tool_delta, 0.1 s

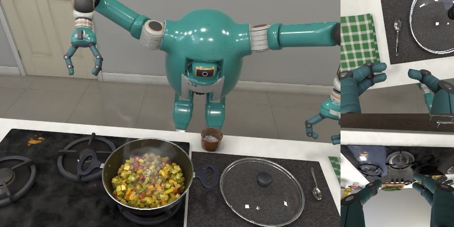R -305 518 879, 0 77 -64, 100 -1 -1, 66, tips 0 -42 146, 12 41 147, -12 41 146. L 499 640 657, -5 99 -14, -96 -1 29, 40, tips 0 29 130, 12 -28 131, -12 -28 131. Camera 756, 0 63 78, 100 -1 0

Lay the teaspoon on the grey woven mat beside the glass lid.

R500500500500500500501t500500500i500500500m500499500 L490500467500499500500t500500500i500500500m500500500
